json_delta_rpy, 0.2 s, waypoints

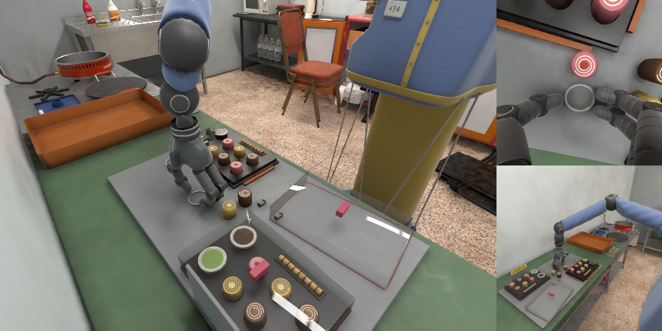R 868 -61 27, 1 1 -100, -29 96 0, 51, tips 0 -38 163, 15 35 162, -15 35 162. Camera 1048 424 490, -46 -66 -60, -81 59 -2

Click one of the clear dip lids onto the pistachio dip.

{"arm": {"position": {"x": -0.3, "y": -0.3, "z": -5.5}, "grip": 0.30, "thumb": {"thumb_x": 0.0, "thumb_y": 2.8, "thumb_z": -4.7}, "index": {"index_x": 0.0, "index_y": -4.0, "index_z": -2.0}, "middle": {"middle_x": 0.0, "middle_y": -4.0, "middle_z": -2.0}}}
